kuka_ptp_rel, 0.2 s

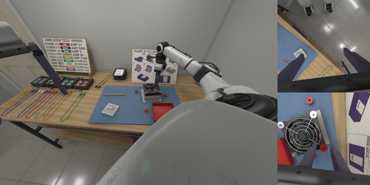R joints 43 68 -27 67 68 -100 146, 438 -601 106, 0 0 -100, 39 -92 0, 44. L joints 125 11 -98 77 124 -97 66, 441 15 363, 0 0 -100, 0 100 0, 128. Torso joints 395. Base. Head -47 43. Camera 127 -60 550, 50 -53 -68, -73 -69 0

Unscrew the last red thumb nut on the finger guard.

R: PTP_REL {A1 -0.14, A2 0.11, A3 0.07, A4 -0.01, A5 0.10, A6 0.08, A7 -0.09}
R: GRIP(3.9)
